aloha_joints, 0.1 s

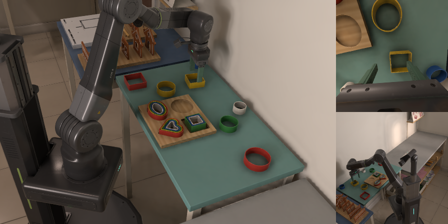R joints -58 35 71 0 74 31, 402 420 70, 0 -1 -100, -45 89 -1, 78. Torso joints 320. Base. Camera 480 -819 877, -11 76 -64, 98 18 4
[-1.008, 0.609, 1.241, -0.004, 1.294, 0.539, 0.71, 0.320, 0.000, 0.000, 0.000]

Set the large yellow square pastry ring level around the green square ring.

[-1.036, 0.655, 1.190, 0.001, 1.294, 0.571, 0.71, 0.320, 0.000, 0.000, 0.000]
